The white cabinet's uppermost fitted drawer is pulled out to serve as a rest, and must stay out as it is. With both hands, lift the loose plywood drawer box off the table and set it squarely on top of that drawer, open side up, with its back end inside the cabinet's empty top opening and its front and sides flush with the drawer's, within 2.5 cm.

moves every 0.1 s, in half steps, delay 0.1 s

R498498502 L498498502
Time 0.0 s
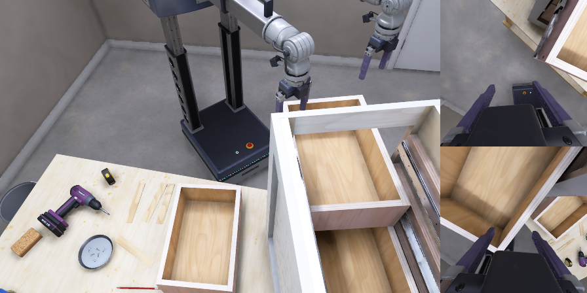C551 R537686423500600500414500450080e524624445 L610686466500600500414500449080e597624488

R494498499 L490498497
R483498494498502500500 L477498491496502498500
R470498485496506498500 L457496479494506499500
R457496481494508499500 L438496471492508499500
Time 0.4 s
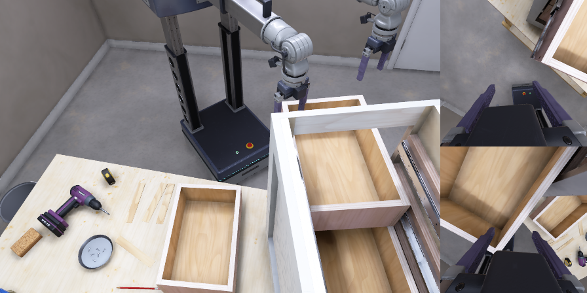C551 R535686422500600499413499450080e523624444 L607686464500600499413500450080e595624487

R445496474492510497500 L423496463490510499500
R436496469490510497500 L413496458490510497500
R432496468490510499500 L406496453488510497500
R434496467490512499500 L406494453488510497500
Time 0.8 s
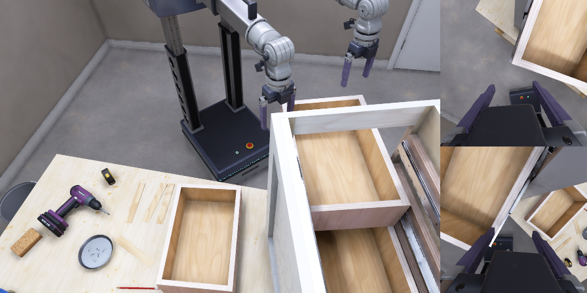C551 R523686416501600493410498457080e513624443 L591686456501600492410498456080e582624485

R434496467490512499500 L406494453488512497500
R432494468490512497500 L406494453488512497500
R432494468492510497500 L406492453488512497500
R432494468490510499500 L406492453488512497500
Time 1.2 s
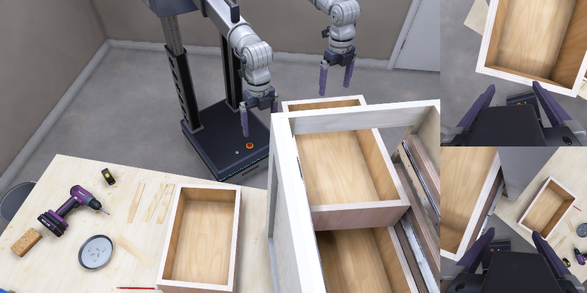C551 R510686409502599487407497464080e501624441 L572685446503599484407496464080e565624481

R432494468490512499500 L406492453488510499500
R432494468490512499500 L408492452488510499500
R430492468490512497500 L406490451488512497500
R430492468490512499500 L406490453488512497500
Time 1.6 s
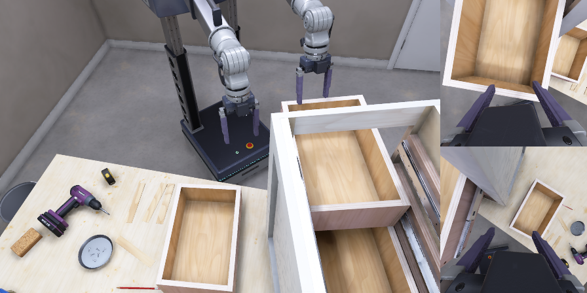C551 R496685402502598480404496472080e489624439 L553684436502597475404495472080e549624476

R428492470490512499500 L406488451486512498500
R430492470492510499500 L410488450486512500500
R428492468490512497500 L411488448488512499500
R428490466490512497500 L411488446488512497500
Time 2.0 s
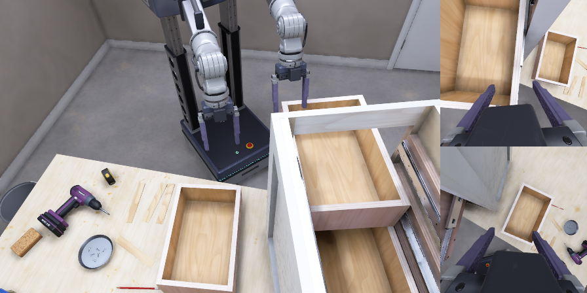C551 R481684395501596474402496480080e477624436 L534683425501594466402494480080e533624472

R426490466490512499500 L411486442488512497500
R422490467490512499500 L412486440486512498500
R422490467490512499500 L416486437486512498500
R422490467490512497500 L420484435486512498500
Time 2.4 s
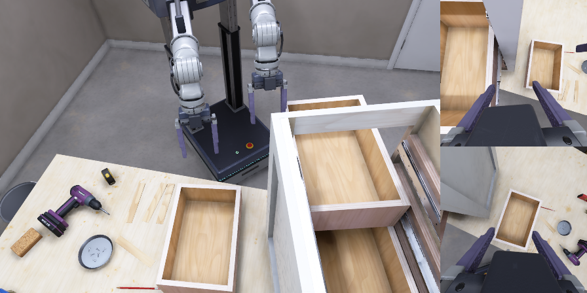C551 R466683387500594467401496489080e464623434 L516681412500591458401495489080e518623465

R419488465488512497500 L423484430486512498500
R417486465488514499500 L427482428486512498500
R416486468488514499500 L433482423486512498500
R413486466490514499500 L436480419486514498500
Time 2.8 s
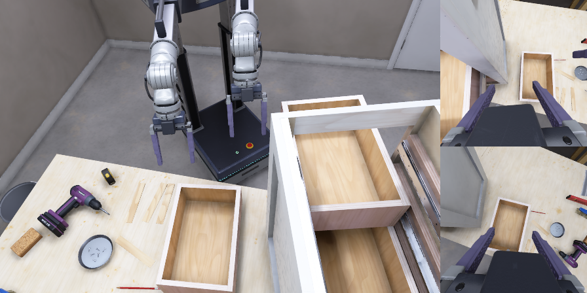C551 R449681380498592460400497498080e451624431 L500678398498586450400497498080e505624456

R416486468490512497500 L446480418486514498500
R424486471490512497500 L453482425488512499500
R435488477492510499500 L466484433490510499500
R445488480492508501500 L475484442490508499500
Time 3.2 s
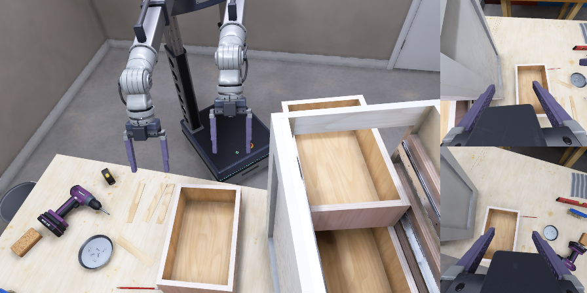C551 R432679373496588454400500507080e437624428 L489675381495582443400499507080e496624443

R458490485494506501500 L483486458492506499500
R469490490496506498500 L488488469494504499500
R481492496 L494490483496504498500
R492494501498502500500 L497494492
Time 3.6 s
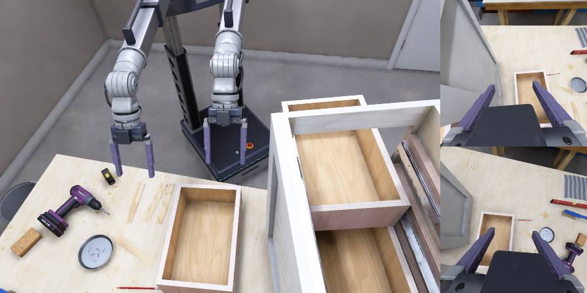C551 R424678369495587451401500511080e430624426 L486673372493579439401500511080e493624436

hold
hold
hold
hold
R502500502 L500500504
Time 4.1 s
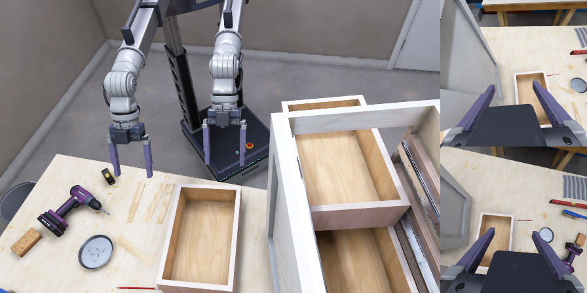C551 R423678369494587450401500512080e429623426 L486673371493579439401500512080e493623435

R502506502e500510498 L500506504e500510500
R500514502e500518498 L502514504e500518500
R500522502e498524498 L502522502e500524498
R500528502e498532500 L502528502e500532498
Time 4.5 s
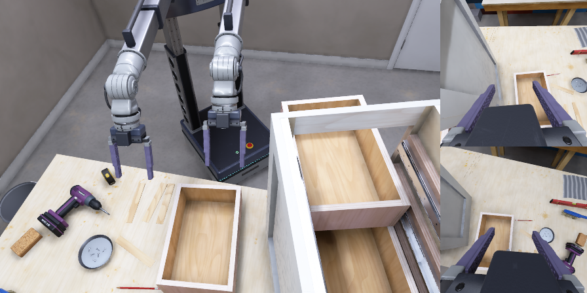C551 R423681369494587450401500512080e429625426 L486676371493579439401500512080e493625435

R502534504e500538500 L500536502e500538498
R502540504e500542498 L500542502e500542498
R500548504e500546496 L500548504e500546496
R500552502e497546492 L502552504e499546494
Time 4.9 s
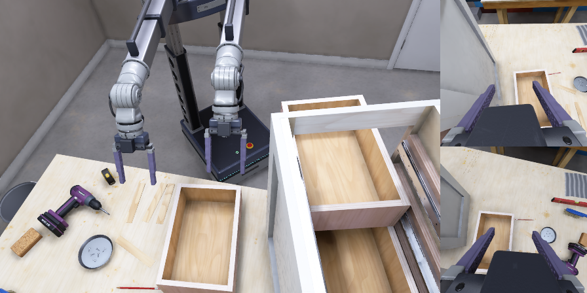C551 R423689369494587450401500512080e429633426 L486684371493579439401500512080e493633435

R500556502e497548490 L502556502e499548492
R502554502e499548492 L502554502e499548492
R502552502e500546496 L500552502e500546496
R500552504e500546496 L500552504e500546498
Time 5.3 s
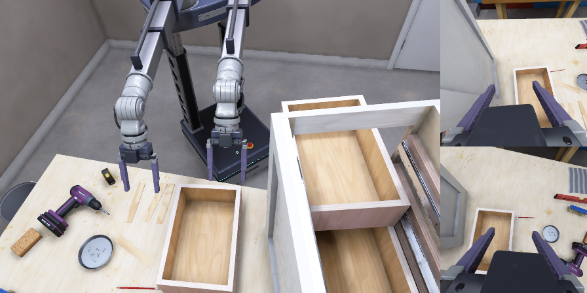C551 R423699369494587452401500512080e429643425 L486695371493580440401500512080e493643434

R500552504e498548498 L500552504e500548498
R500552502e498548498 L500550504e500548498
R502550502e500546498 L500550502e500546500
R502550502e500546498 L500550502e500546498
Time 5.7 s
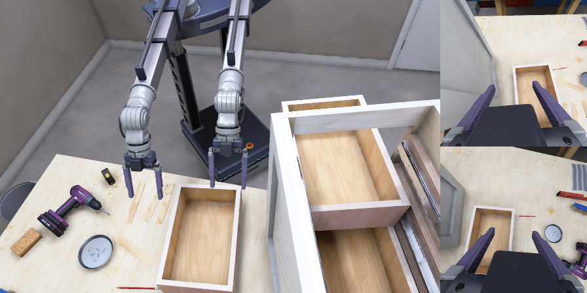C551 R423709369494588452401500512080e429653425 L486705371493580440401500512080e493653434

R500550504e500546498 L502550502e500546498
R500552502e498548498 L502550504e500548498
R500552502e498546496 L502552502e500546498
R502552502e500546496 L500552502e500546496
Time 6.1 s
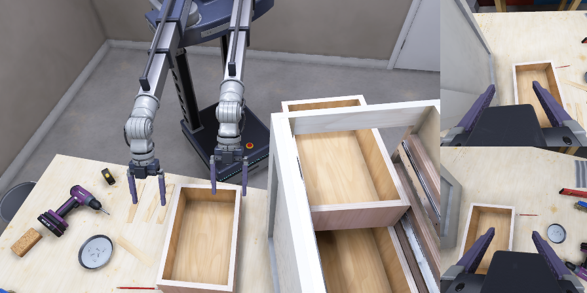C551 R423719369494587452401500512080e429663425 L486714371493580440401500512080e493663434

R500554504e500548498 L500552502e500548496
R500550504e500546500 L500548504e500546500
R500550502e498548498 L500550504e500548500
R502552502e500546498 L500552502e500546498
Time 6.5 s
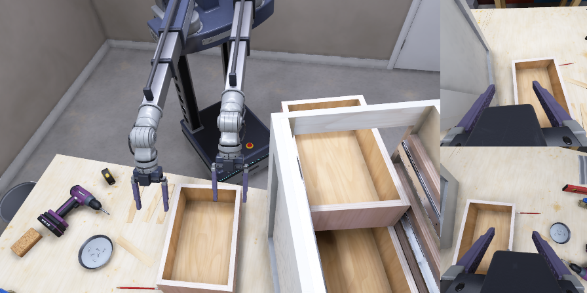C551 R423729369494587452401500512080e429673425 L486724371493580440401500512080e493673434

R502552502e500546496 L500552502e500546496
R500554502e500548498 L502552502e500548496
R500552502e498546498 L502552502e500546498
R500552502e498546498 L502550502e500546498
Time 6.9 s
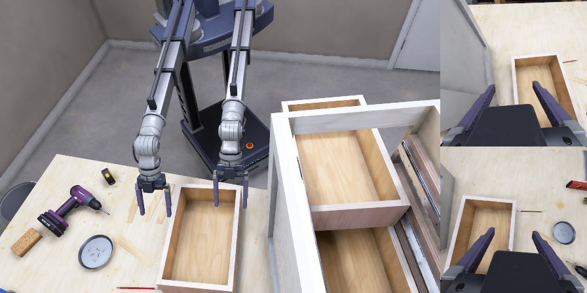C551 R423739369494588452401500512080e429683425 L486735371493580440401500512080e493683434

R502550502e500546500 L500550502e500546500
R502552502e500548498 L500552502e500548498
R500552504e500548500 L500550502e500548498
R500552504e498546498 L500550502e500546498
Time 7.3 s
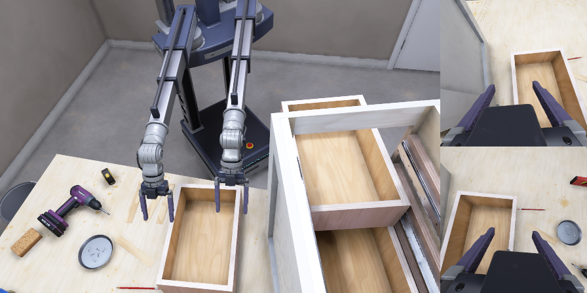C551 R423749369494588452401500512080e429693425 L486745371493580440401500512080e493693434

R500550502e498546498 L500550504e500546500
R500552502e500546496 L500552504e500546498
R500554502e500548496 L500552502e500548498
R500552502e500546498 L502550502e500546498
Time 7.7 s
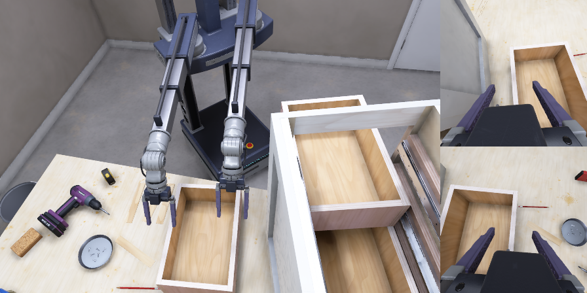C551 R423759370494588452401500512080e429703425 L486755371493580440401500512080e493703434

R502550502e500546498 L502550502e500546498
R502550502e500548500 L502550502e500548500
R502546502e500546502 L500546502e500546500
R500542502e498548504 L500540502e501548506
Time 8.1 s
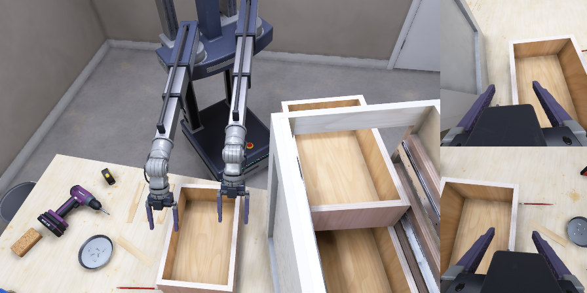C551 R423769369494587452401500512080e429713425 L486764371493580440401500512080e493713434

R500532502e499540506 L500532502e501540506
R500522502e498528502 L500522502e500528502
R500512502e500516500 L500512502e500516500
R500506502e500510500 L500506502e500510500
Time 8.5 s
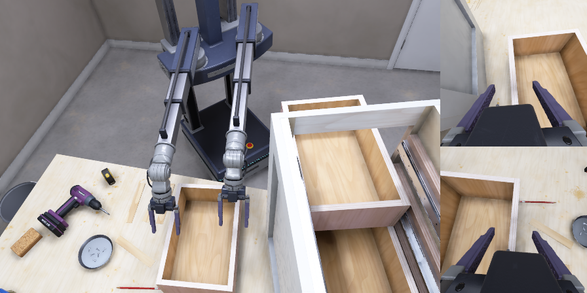C551 R423776369494587450401500512080e429721426 L486771371493579439401500512080e493721435

hold
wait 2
R502498502 L502498502
R502508502e500512500 L502508502e500512500
R500524502e500528500 L502524502e500528500
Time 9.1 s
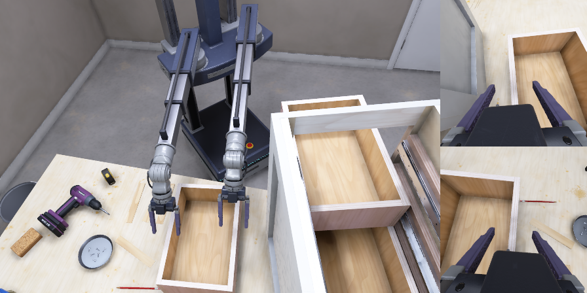C551 R423777369494587450401500512080e429722426 L486772371493579439401500512080e493722435

R500540502e498540498 L500542502e500540498
R500552502e497548494 L500554502e499548494
R500558502e499548490 L500558502e499548490
R500556502e499548492 L500554502e499548494
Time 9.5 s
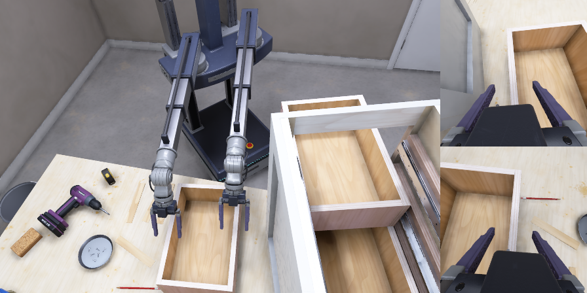C551 R423785369494587451401500512080e429730425 L486780371493579439401500512080e493730434

R500554502e500546496 L500552502e500546496
R502552502e500546498 L500550502e500546498
R502550502e500546500 L500550502e500546498
R500544502e500548504 L500544502e500548504
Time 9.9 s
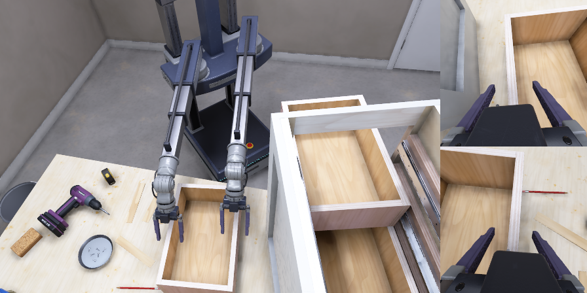C551 R423795369494588452401500512080e429740425 L486790371493580440401500512080e493740434

R500530502e499540508 L500530502e501540506
hold
hold
hold
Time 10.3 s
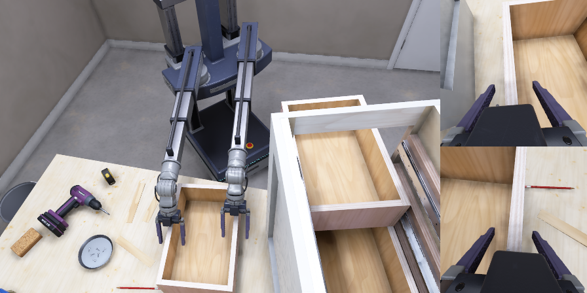C551 R423802369494587450401500512080e429748426 L486797371493579439401500512080e493748435

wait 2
R500496502500500500460 L502498502500500500460
R500496502500500500460 L502496502500500500460
R500496502500500500460 L502496502500500500460
L500496502
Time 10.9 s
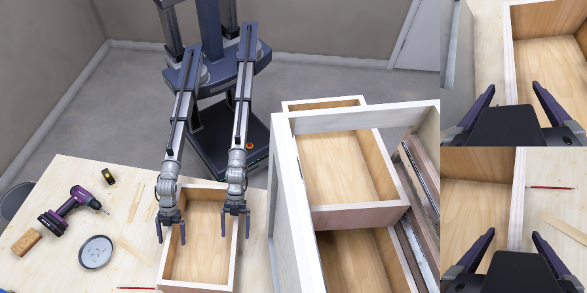C551 R423802370494587450401500512080e429747426 L486797371493579439401500512080e493747435

R500496502500500500460 L500496502500500500460
R500496502500500500460 L500496502500500500460
R500496502500500500460 L500496502500500500460
R502496502500500500460 L500496502500500500460
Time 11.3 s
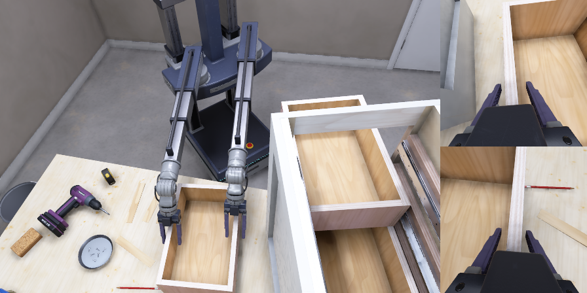C551 R423802370494587450401500512047e429747426 L486797371493579439401500512048e493747435

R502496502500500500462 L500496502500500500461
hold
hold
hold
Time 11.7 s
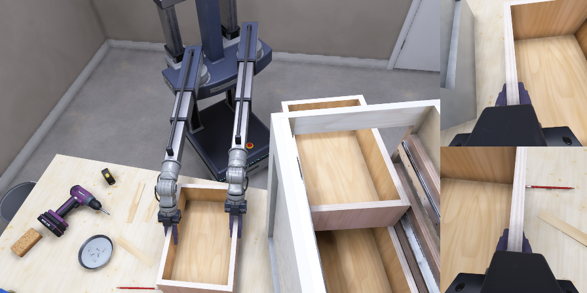C551 R423802370494587451401500512018e429747426 L486797371493579439401500512018e493747435

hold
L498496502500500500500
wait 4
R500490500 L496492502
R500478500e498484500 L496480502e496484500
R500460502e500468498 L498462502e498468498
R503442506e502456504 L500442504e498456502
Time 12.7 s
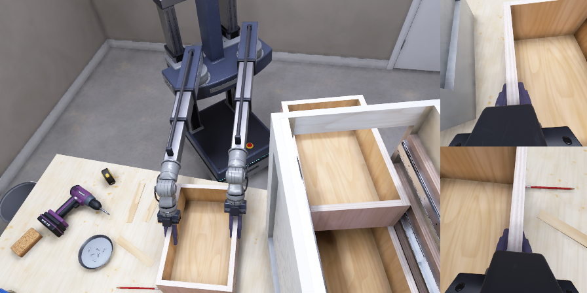C551 R423801369494587451401500512018e429746425 L486797371493579439401500511018e493746435

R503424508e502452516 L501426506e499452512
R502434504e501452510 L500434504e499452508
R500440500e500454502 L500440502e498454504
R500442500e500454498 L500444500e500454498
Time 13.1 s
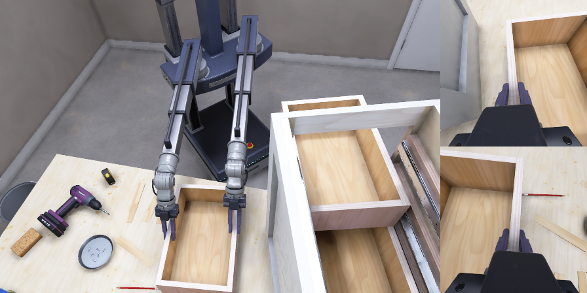C551 R423790370494586449401500512020e429736427 L486785372493578437401500512019e493736436

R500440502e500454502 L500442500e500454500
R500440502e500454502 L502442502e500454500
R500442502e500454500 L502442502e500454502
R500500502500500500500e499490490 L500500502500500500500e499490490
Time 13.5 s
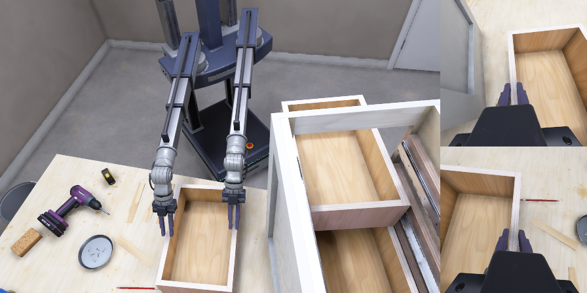C551 R423780369494586449401500512020e429726427 L486775371493578437401500512008e493726436

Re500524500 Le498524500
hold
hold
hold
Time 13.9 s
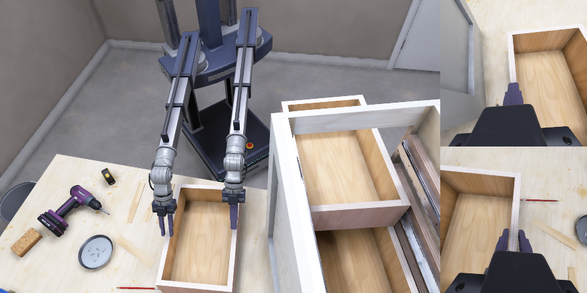C551 R423781369494586449401500512019e429727427 L485776371493578438401500512000e493727436

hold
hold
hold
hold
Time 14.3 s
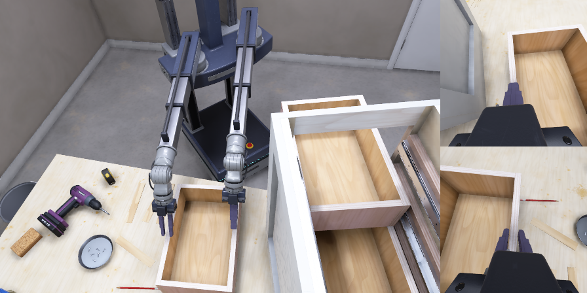C551 R423781369494586449401500512018e429727427 L485776371493578437401500512000e493727436

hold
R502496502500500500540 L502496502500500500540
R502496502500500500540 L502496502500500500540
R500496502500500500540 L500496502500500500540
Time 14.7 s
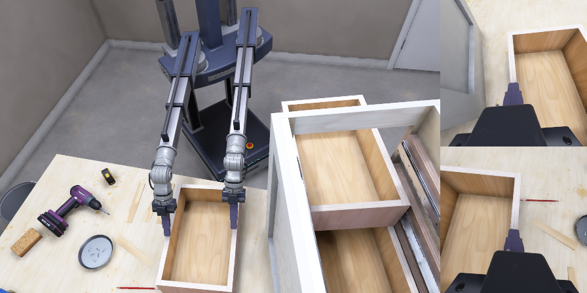C551 R423781370494586449401500512000e429727427 L486776371493578437401500512000e493727436

R500496502500500500540 L500496502500500500540
R500496502500500500540 L500496502500500500540
R500496502500500500540 L500496502500500500540
R500496502498500500540 L500496502500500500540
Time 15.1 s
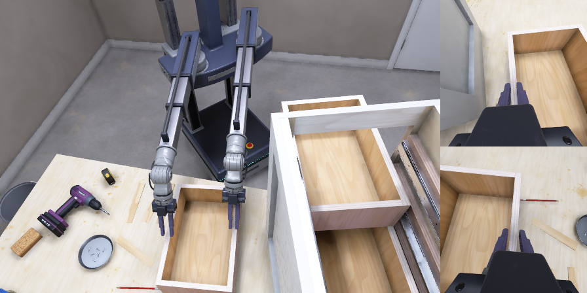C551 R423781370494586449401500512027e429727427 L486776371493578437401500512016e493727436

R500496502498500500540 L500496502500500500540
R502496502500500500535 L502496502500500500540
L502496502500500500537
hold
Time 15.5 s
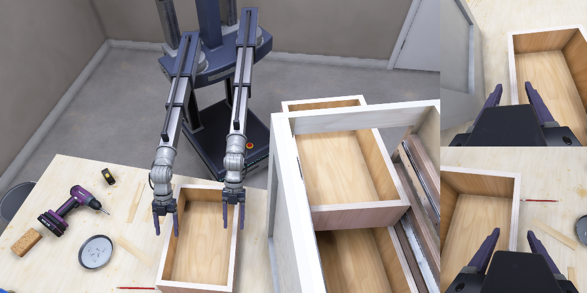C551 R423781370494586449401500512063e429727427 L485776371493578437401500512052e493727436

hold
hold
hold
hold
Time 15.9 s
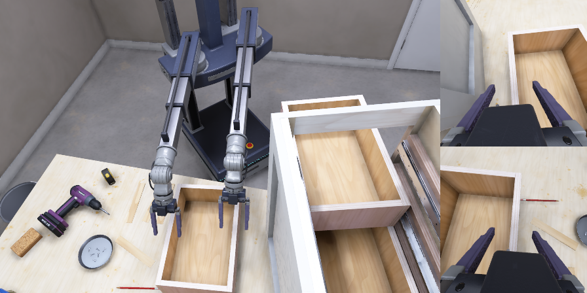C551 R423781370494586449401500512080e429727427 L486776371493578437401500512080e493727436

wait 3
R500502502e500508500 L500504502e500508500
R500516502e500522500 L500518502e500522500
R500534502e500536498 L500536502e500536498
R500550502e499546494 L500550502e500546496
R500558502e499548490 L500558502e499548492
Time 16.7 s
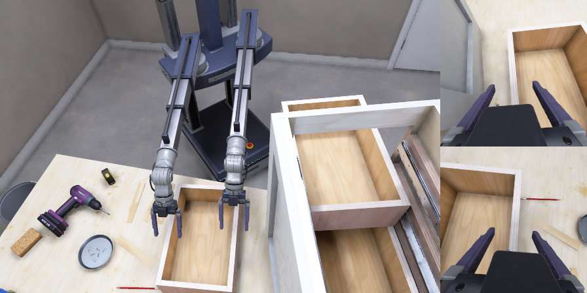C551 R423785370494586449401500512080e429731427 L486780371493578438401500512080e493731435

R500554500e499548492 L500554502e499548492
R500550500e500546498 L500550502e500546498
R500548502e500548502 L500546502e500548500
R500538502e501546508 L500538500e501546506
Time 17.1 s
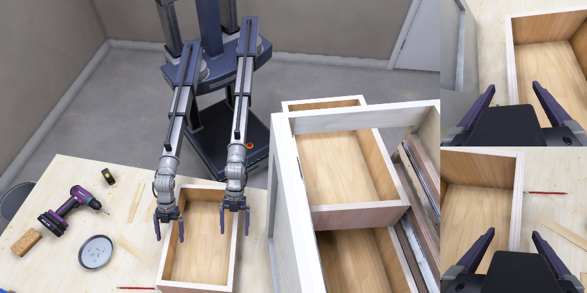C551 R423794369495587450401500512080e429741426 L486789371493579439401500512080e493741435

R500524502e501532508 L500524502e501532506
L502506502
hold
hold
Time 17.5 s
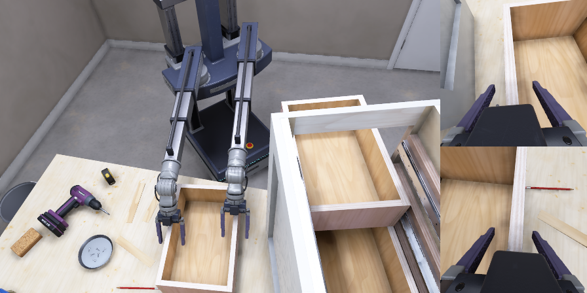C551 R423802369494586449401500512080e429748427 L485797371493578437401500512080e493748436

L500496502
hold
R502496502500500500460 L500496502500500500460
R502496502500500500460 L500496502500500500460
R502496502498500500460 L500496502500500500460
hold
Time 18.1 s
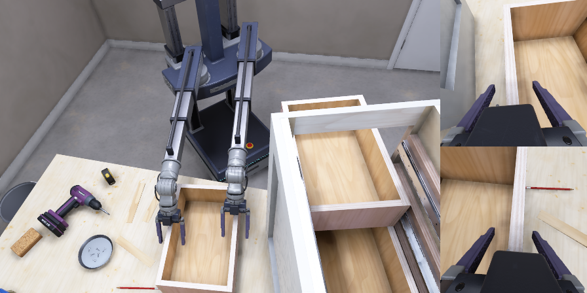C551 R423801369494586449401501512079e429747426 L486796371493578437401500512080e493747436

R500496502500500500460 L500496502500500500460
R500496502500500500460 L500496502500500500460
R500496502500500500460 L500496502500500500460
R500496502500500500460 L502496502500500500460
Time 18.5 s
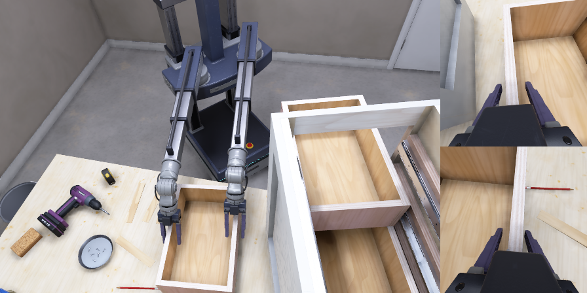C551 R423801370494586449401501512042e429747427 L485796371493578437401500512045e493747436

R500496502500500500462 L502496502500500500460
hold
hold
hold
